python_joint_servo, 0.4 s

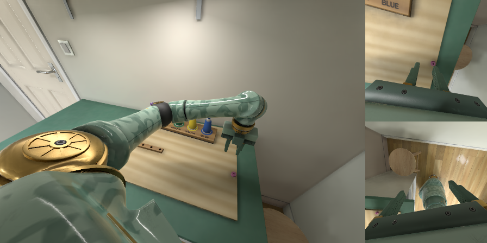R joints 105 74 -87 125 -124 119 -128, 388 -326 220, -1 0 -100, -65 -76 1, 110. L joints 74 34 -63 98 120 -133 132, 504 174 133, -1 1 -100, 44 -90 -1, 33. Torso joints 299. Base. Head 48 39. Camera 139 64 546, 52 58 -63, 74 -67 0
right.servo_j([1.837, 1.284, -1.521, 2.185, -2.158, 2.082, -2.236])
right.gripper.move(0.110)
left.servo_j([1.293, 0.588, -1.094, 1.715, 2.102, -2.329, 2.312])
left.gripper.move(0.033)
torso.move(0.299)
base.move(0.000, 0.000, 0.000)
head.move(0.839, 0.683)

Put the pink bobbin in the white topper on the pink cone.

left.servo_j([1.125, 0.465, -1.089, 1.668, 1.845, -2.227, 2.264])
head.move(0.837, 0.684)
